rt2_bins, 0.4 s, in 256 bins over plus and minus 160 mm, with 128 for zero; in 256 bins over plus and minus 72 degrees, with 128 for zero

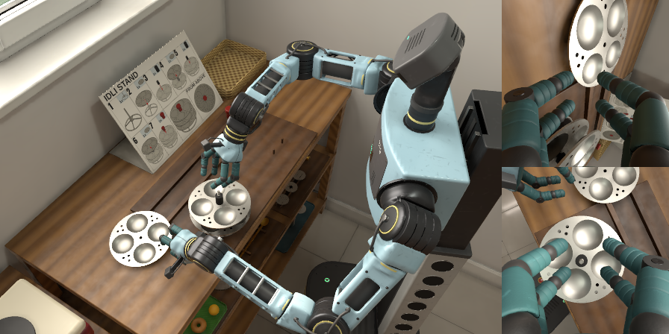R 526 22 194, 35 31 -88, 68 -73 2, 36, tips 19 -26 131, 19 26 131, -19 25 132, -19 -25 131. L 615 171 79, 60 -46 -65, 64 -22 74, 24, tips 18 20 131, 19 -20 131, -19 -20 131, -19 20 131. Base. Camera 304 780 1127, 11 -65 -75, -99 -16 0

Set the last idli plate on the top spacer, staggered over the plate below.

0 108 62 142 118 126 123 174 128 128 128 128 128 128 128 128 128 128 128 128 170 117 124 136 134 141 200 128 128 128 128 128 128 128 128 128 128 128 128 128 128 128
